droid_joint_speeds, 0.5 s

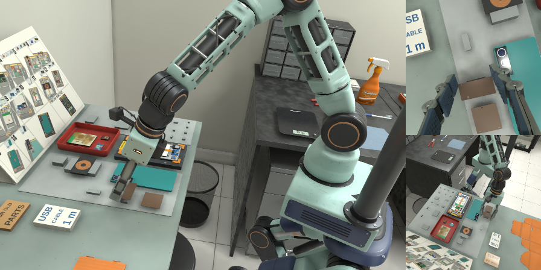R joints -7 33 47 107 -52 42 63, 459 354 871, 33 12 -94, 35 -94 1, 59. Torso joints 253. Base. Camera 52 847 1444, 33 -77 -55, -88 -46 11

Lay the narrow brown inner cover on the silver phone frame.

[0.62, -0.29, 0.24, 0.34, 0.23, -0.17, -0.39, 0.65, 0.001, 0.000, 0.000, 0.000]
